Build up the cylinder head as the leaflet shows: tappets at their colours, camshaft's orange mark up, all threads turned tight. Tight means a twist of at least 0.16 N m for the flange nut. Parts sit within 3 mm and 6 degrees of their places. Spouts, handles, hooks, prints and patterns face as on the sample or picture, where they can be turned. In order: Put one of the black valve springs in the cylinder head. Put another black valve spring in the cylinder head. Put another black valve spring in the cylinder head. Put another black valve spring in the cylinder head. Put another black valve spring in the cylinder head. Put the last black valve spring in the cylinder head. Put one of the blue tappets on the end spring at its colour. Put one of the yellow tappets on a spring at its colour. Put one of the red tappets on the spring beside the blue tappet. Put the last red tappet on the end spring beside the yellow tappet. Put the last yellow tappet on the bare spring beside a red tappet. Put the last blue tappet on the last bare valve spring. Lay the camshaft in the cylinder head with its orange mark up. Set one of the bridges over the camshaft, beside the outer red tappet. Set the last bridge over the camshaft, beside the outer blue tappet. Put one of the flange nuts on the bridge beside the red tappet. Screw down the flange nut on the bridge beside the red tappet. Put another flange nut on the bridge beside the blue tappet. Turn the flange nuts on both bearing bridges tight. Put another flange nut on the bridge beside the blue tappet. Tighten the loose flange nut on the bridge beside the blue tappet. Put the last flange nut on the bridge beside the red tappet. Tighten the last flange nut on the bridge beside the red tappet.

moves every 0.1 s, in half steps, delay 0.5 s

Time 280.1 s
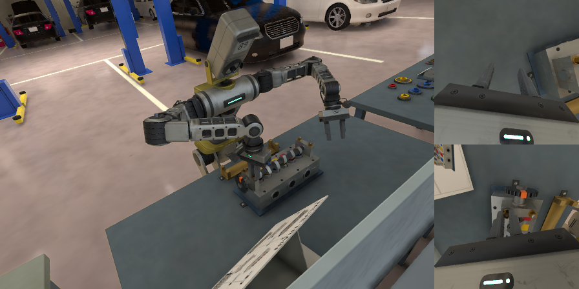C535 R513654409500600500433500574012e442589405 L609662463503587450400500495050e612613562

hold
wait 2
R500502500500476500510
R500502500500450500500
R500502500500424500500
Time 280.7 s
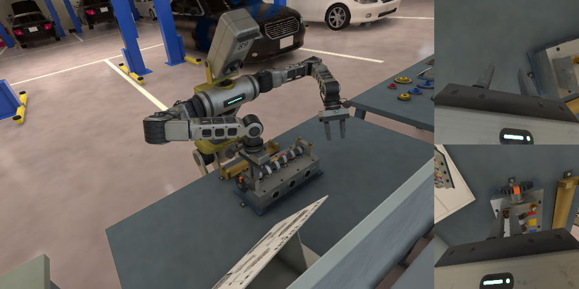C535 R513654409500600500445500583012e442589405 L609662463503587450400500495050e612613562

R500500500500404500500
R500500500500396500500
R500500498500394500500e500506498
R500498498500392500500
R500498500500392500500
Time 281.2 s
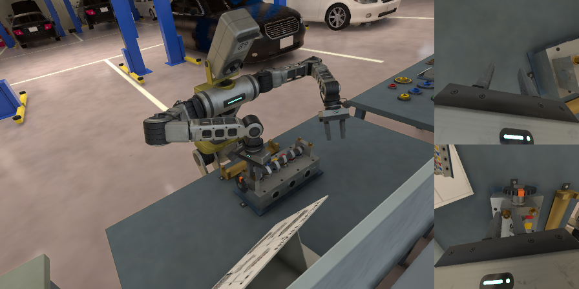C535 R513654409500600500420500560022e442591404 L609662463503587450400500495050e612613562

R500500500500394500500
R500500500500394500500
R500500500500392500500
R500500500500392500500e498508498
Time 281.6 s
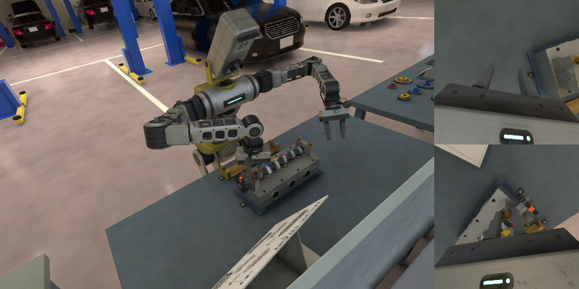C535 R513654409500600500401500485022e441593404 L609662463503587450400500495050e612612562

R500500500500394500500
R500500500500394500500
R500500500500392500500e498508498
R500500500500392500500
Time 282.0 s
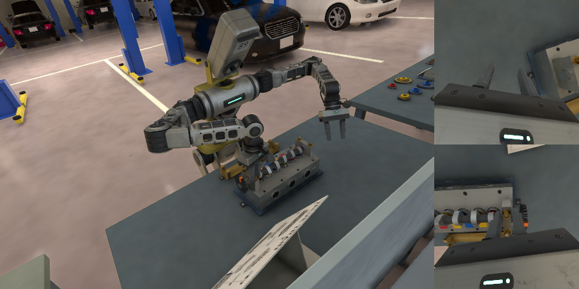C535 R513654409500600500442500418022e441596403 L609662463503587450400500495050e612612562

R502500500500392500500
R500500500500394500500
R500500500500394500500e500502500
R500500500500392502500
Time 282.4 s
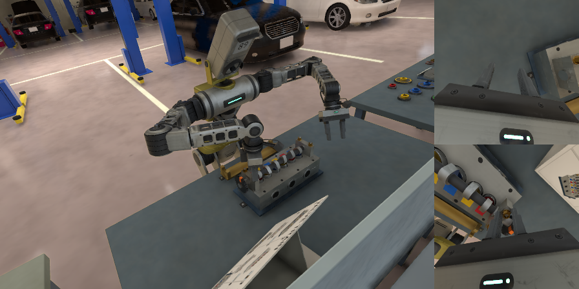C535 R513654409500600500519500402022e441598402 L609662463503587450400500495050e612612562

R500500502500392502500
R500502500502394500500
R500500500502394500500
R500500500500392500500e502502500
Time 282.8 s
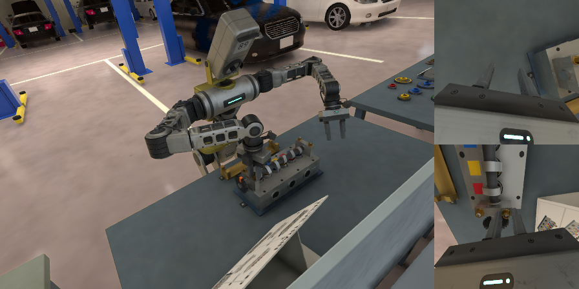C535 R513654409500600499584499445022e441600402 L609662463503587450400500495050e612613562

R500500500500392500500
R500500500500396500500
R500500500500416500500
R500500500500440500500
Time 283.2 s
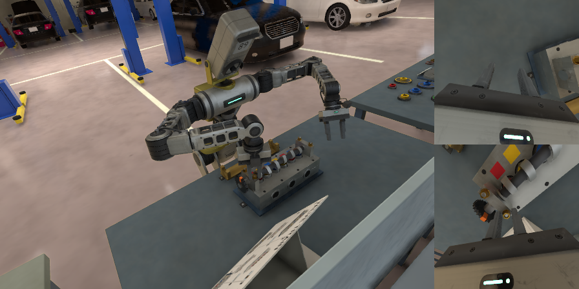C535 R513654409500600500597500523022e441602402 L609662463503587450400500495050e612613562

R500500500500466500500
R500500500500492500478
R500500500500522500500
R500500500500546500500
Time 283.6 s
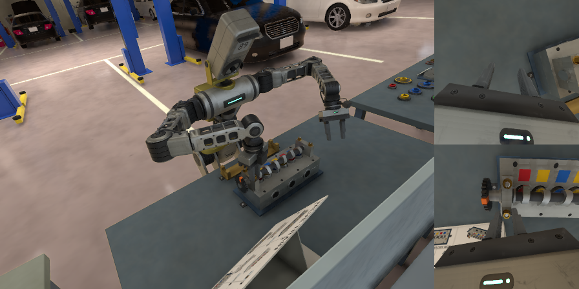C535 R513654409500600500557500582022e442603401 L609662463503587450400500495050e612613562

R500500500500574500500e500488502
R500500500500596500500
R500500500500606500500
R500500500500608500500
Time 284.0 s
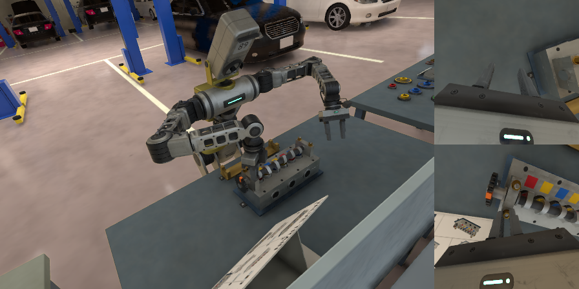C535 R513654409500600500550500587012e442604401 L609662463503587450400500495050e612613562

R500500500500608500500
R500500500500606500500e500488502
R500500500500606500500
R500500500498608500500
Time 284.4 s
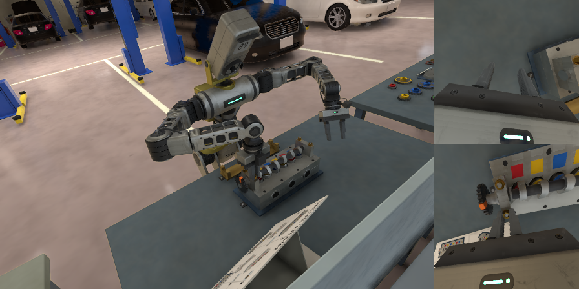C535 R513654409500600500593500538012e441602402 L609662463503587450400500495050e612613562

R500500500500608500500
R500500500500608500500e500488502
R500500500500608500500
R502500500500606500500
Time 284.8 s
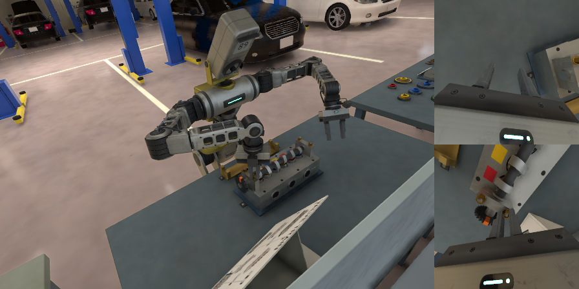C535 R513654409500600500592500460012e441600402 L609662463503587450400500495050e612613562

R502500500500606500500
R502500500500608500500e502486504
R500500500498608500500
R500500500498608500500 L500500500
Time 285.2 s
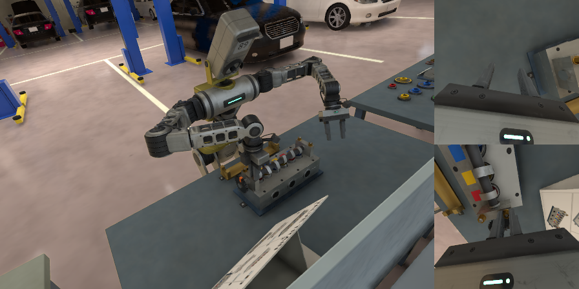C535 R513654409500600500524500403012e441598402 L609662463503587450400500495050e612612562

R500500500500608500500
R502500500500606500500
R500500500500606500500e502486504
R500500500498608500500
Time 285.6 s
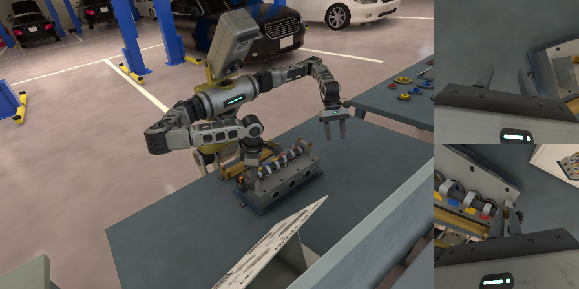C535 R513654409500600500447500415012e441596403 L609662463503587450400500495050e612613562

R500500500498608500500
R500500500500608500500
R500500500500608500500
R500500498500604500500e502480506
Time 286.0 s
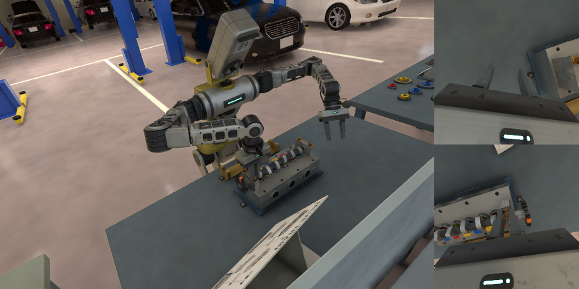C535 R513654409500600500405500469012e441594403 L609662463503587450400500495050e612613562

R500500500500584500500
R500500500498560500500
R500500500500532500500
R500500500500512500500
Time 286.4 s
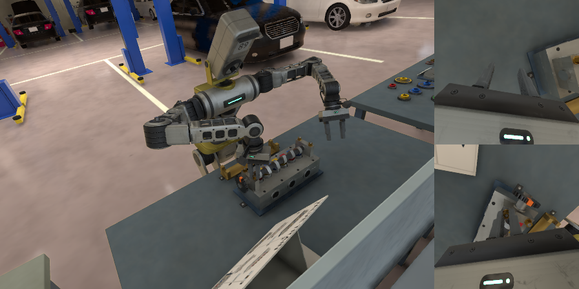C535 R513654409500600500417500556012e441592404 L609662463503587450400500495050e612613562

hold
hold
R500500500500476500510
R500500500500450500500
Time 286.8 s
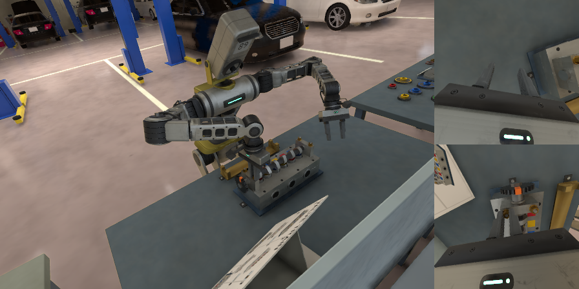C535 R513654409500600500444500583012e442589405 L609662463503587450400500495050e612613562

R500500500500424500500
R500500498500404500500
R500500500500396500500
R500500500500394500500
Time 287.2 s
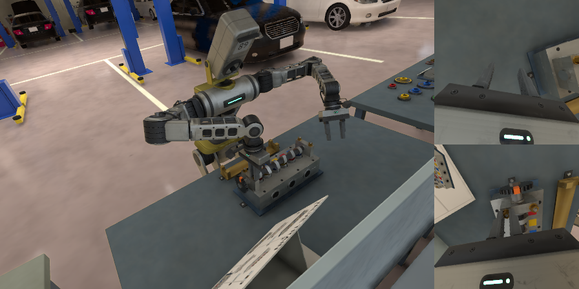C535 R513654409500600500435500576022e442589405 L609662463503587450400500495050e612613562

R500500500500392500500e500506498
R500500500500392500500
R500500500500394500500
R500500500500394500500
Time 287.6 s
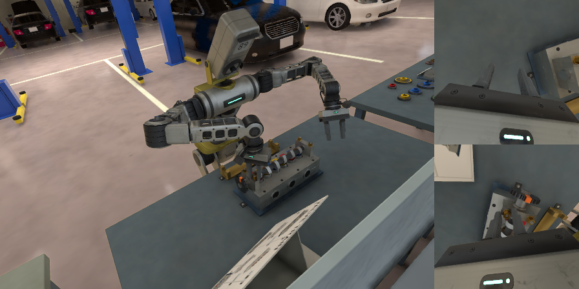C535 R513654409500600500403500525022e441592404 L609662463503587450400500495050e612613562

R500500500500392500500
R500500500500392500500e498508498
R500502500500394500500
R500500500500394500500
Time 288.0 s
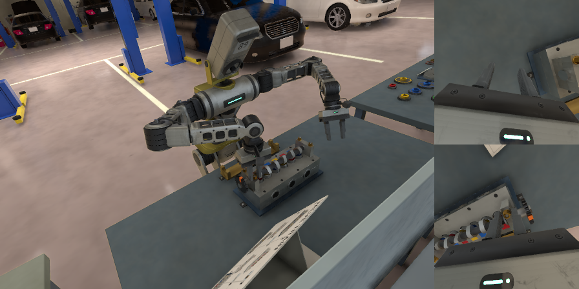C535 R513654409500600500415500447022e441595403 L609662463503587450400500495050e612613562

R500500500500392500500
R500500500500392500500e500502500
R500500500500392500500
R500500500500392502500
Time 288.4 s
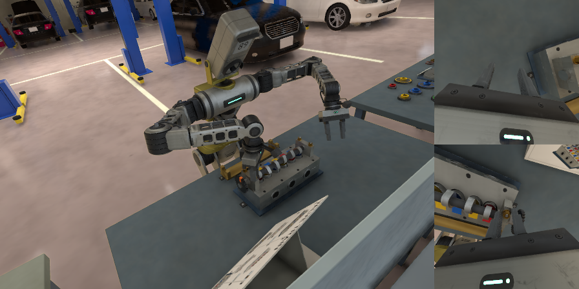C535 R513654409500600500479500402022e441597402 L609662463503587450400500495050e612613562

R500500500500394502500
R500500500500394500500
R500500500500392500500
R500500500500392500500e502502500
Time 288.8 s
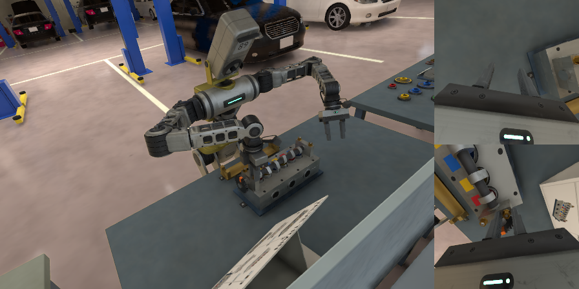C535 R513654409500600500556500417022e441598402 L609662463503587450400500495050e612613562

R500500500502394500500
R500500500500394500500
R500500500500392500500
R500500500500396502500
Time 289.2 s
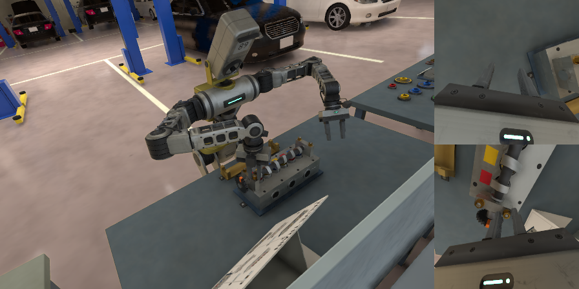C535 R513654409500600499599500483022e441601402 L609662463503587450400500495050e612613562

R500500500500416502500
R500500500500438500500e500498500
R500500500500466500500
R500500500500494500478
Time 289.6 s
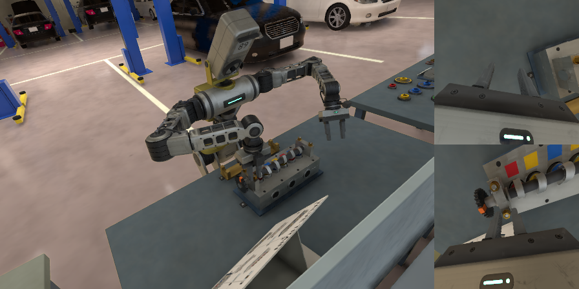C535 R513654409500600500580500559022e441603401 L609662463503587450400500495050e612613562

R500500500500522500500
R500500500500546500500
R500500500500574500500
R500500500500596500500
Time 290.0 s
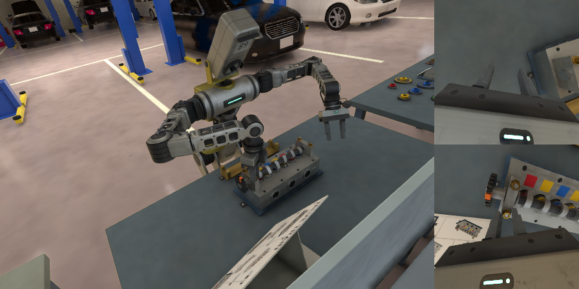C535 R513654409500600500544501590022e442603401 L609662463503587450400500495050e612612562

R500500500500606500500e500490502
R500500500500608500500
R500500500498608500500
R500500500498606500500
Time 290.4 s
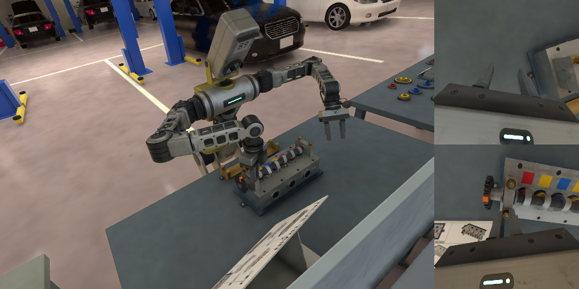C535 R513654409500600500571500571012e442603401 L609662463503587450400500495050e612612562

R500500500500606500500e500488502
R500500500500608500500
R500500500500608500500
R500500500500608500500
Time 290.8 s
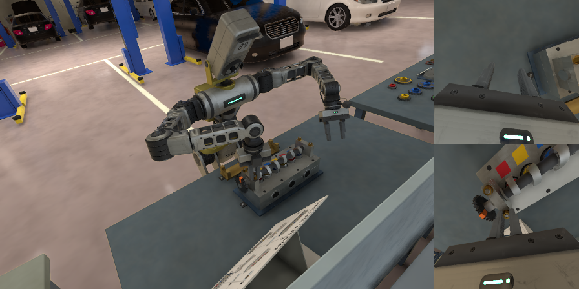C535 R513654409500600500600500498012e441601402 L609662463503587450400500495050e612613562

R500500500498608500500e500488502
R500500500498606500500
R500500500498606500500
R500500500500608500500
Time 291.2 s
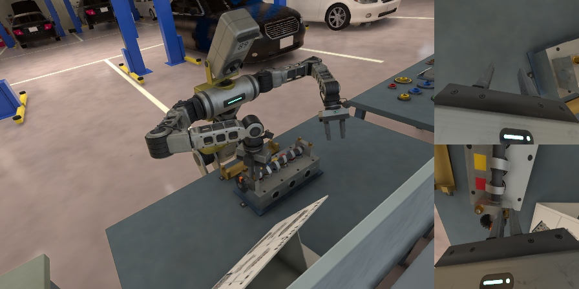C535 R513654409500600500568500427012e441599402 L609662463503587450400500495050e612613562

R500500500498608500500e500484504
R500500500498608500500
R500500500500606500500
R500500500500606500500
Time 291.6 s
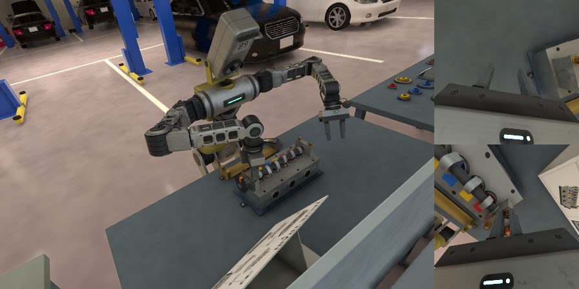C535 R513654409500600500495500400012e441598402 L609662463503587450400500495050e612612562

R500500500498608500500
R500500500498608500500e502484504
R500500500500608500500
R500500500500608500500
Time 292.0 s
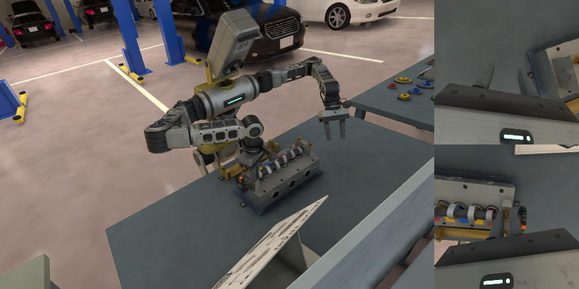C535 R513654409500600500424500435012e441595403 L609662463503587450400500495050e612613562

R500500500500606500500
R500500500500602500500
R500500500500586500500e502482506
R500500500500562500500
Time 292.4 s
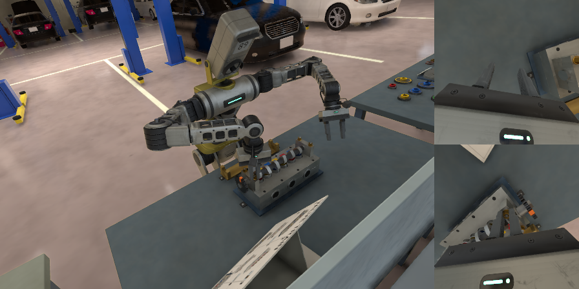C535 R513654409500600500400500510012e441593404 L609662463503587450400500495050e612612562

R500500500498532500500
R500500500500510500500
R500500500500502500500
hold
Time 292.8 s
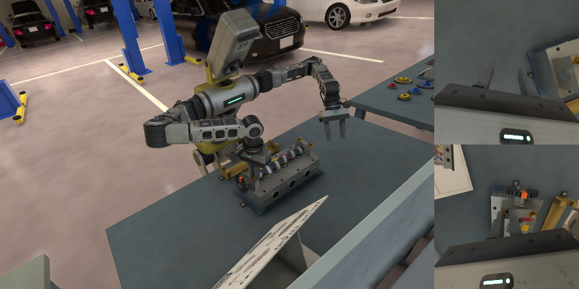C535 R513654409500600500433500574012e442590404 L609662463503587450400500495050e612613562

hold
R500500500500478500510
R500500500500452500500
R500500500500424500500
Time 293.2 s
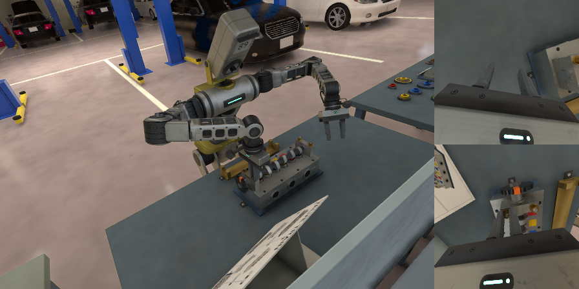C535 R513654409500600500444500583012e442589405 L609662463503587450400500495050e612613562

R500500500500404500500
R500502500500394500500
R500500500500392500500
R500500500500394500500e500508498
R500500500500394500500
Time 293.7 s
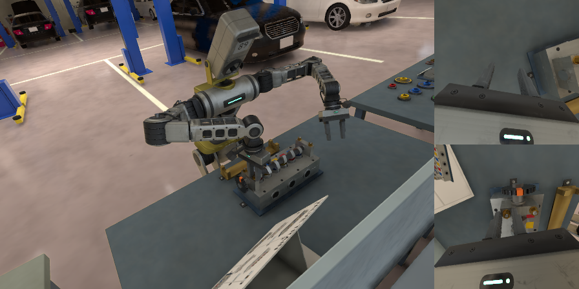C535 R513654409500600500426500567022e442591404 L609662463503587450400500495050e612613562

R500500500500392500500
R500500500500392500500
R500500498500394500500e500506498
R500500500500394500500
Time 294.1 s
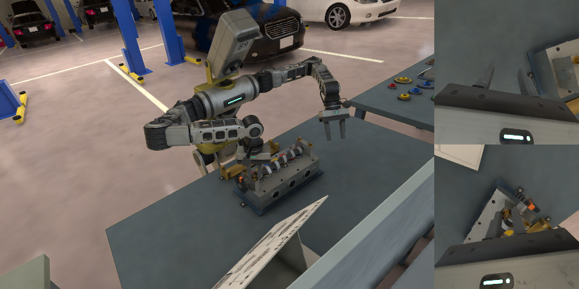C535 R513654409500600500400500495022e441594403 L609662463503587450400500495050e612613562

R500500500500392500500
R500500500500392500500
R500500500500392500500
R500500500500392500500e502504500
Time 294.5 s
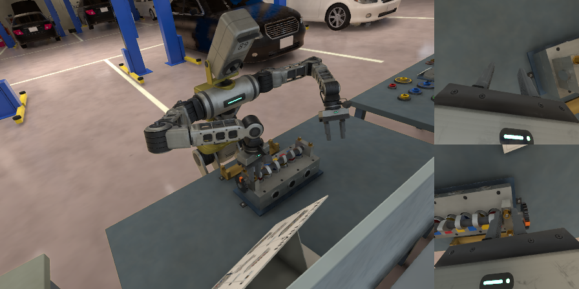C535 R513654409500600500434500424022e441596403 L609662463503587450400500495050e612612562

R500500500500394502500
R500500500500394502500
R500500500500392500500
R500500500502392500500
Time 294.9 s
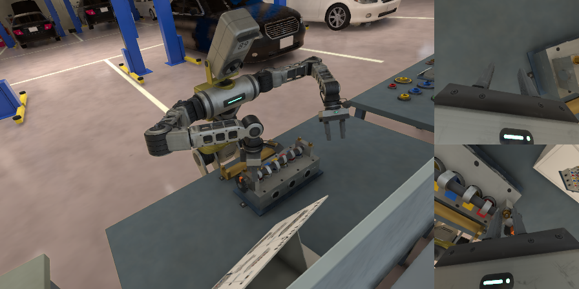C535 R513654409500600500509500400022e441599402 L609662463503587450400500495050e612612562

R500500500500394500500e502502500
R502500500500394500500
R500500500500392500500
R500502500500392500500
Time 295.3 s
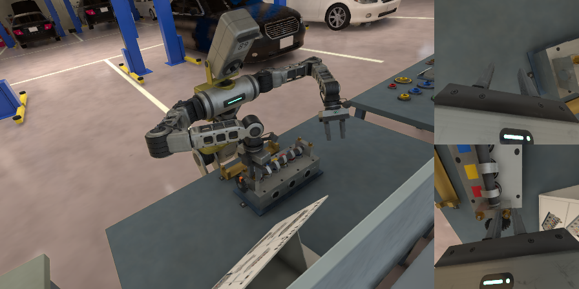C535 R513654409500600499578500438022e441600402 L609662463503587450400500495050e612613562

R500500500500394500500
R500500500500396502500e504500500
R500500500500414502500
R500500500500440500500
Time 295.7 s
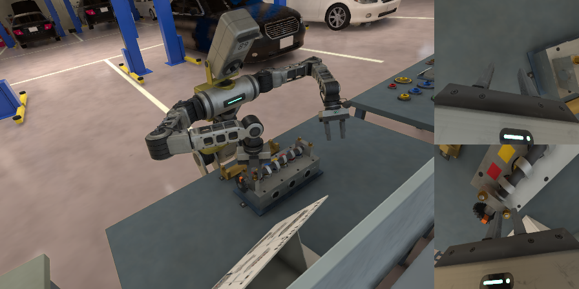C535 R513654409500600500599500513022e441602402 L609662463503587450400500495050e612613562

R500500500500468500500
R500500500500492500478
R500500500500520500500
R500500500500546500500
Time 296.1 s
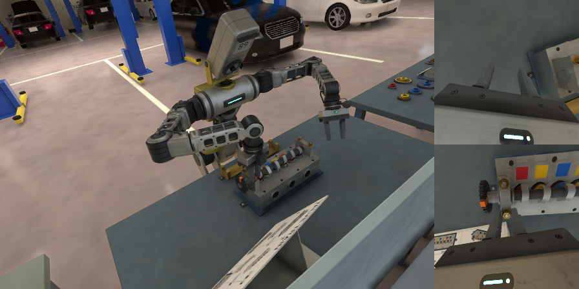C535 R513654409500600499562501579022e442603401 L609662463503587450400500495050e612613562

R500500500500576500500
R500500500500598500500
R500500500500606500500e500488502
R500500500500606500500
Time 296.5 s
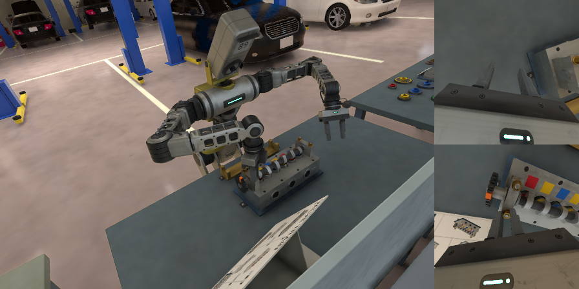C535 R513654409500600499546501589012e442603401 L609662463503587450400500495050e612613562

R500500500500606500500
R500500500500608500500
R500500500498608500500
R500500500498606500500e498488502
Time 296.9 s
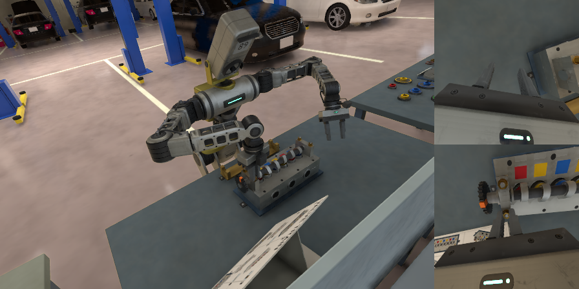C535 R513654409500600500588501547012e442602401 L609662463503587450400500495050e612613562

R500500500500606498500
R500500500500608498500
R502500500498608500500
R502500500498608500500e502486502
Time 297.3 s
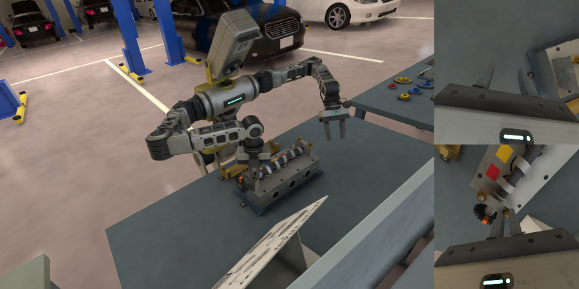C535 R513654409499600500595501469012e442601402 L609662463503587450400500495050e612613562

R502500500500608500500
R502500500500606500500
R502500500498606500500
R502500500498608500500e502484504
